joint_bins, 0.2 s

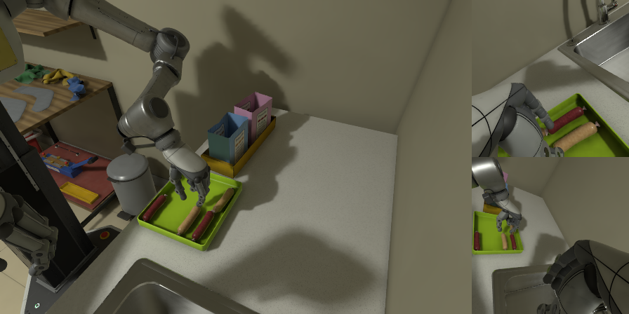R joints 35 61 -27 127 69 -73 14, 579 -240 271, 0 0 -100, 70 71 0, 31, tips 15 27 134, 25 74 136, 6 74 135, -11 75 132. L joints 45 40 -74 109 17 -70 87, 615 87 67, 0 -10 -99, -100 1 0, 18, tips 15 -27 134, 17 -75 136, 7 -47 81, -11 -44 71. Torso joints 916. Base. Camera 929 -298 607, -33 69 -64, 91 42 -1

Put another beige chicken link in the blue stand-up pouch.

128 128 128 128 128 128 128 76 128 128 128 128 128 128 128 128 128 128 128 128 125 125 123 119 122 136 131 44 128 128 128 128 128 128 128 128 128 128 128 128 128 128 128 128
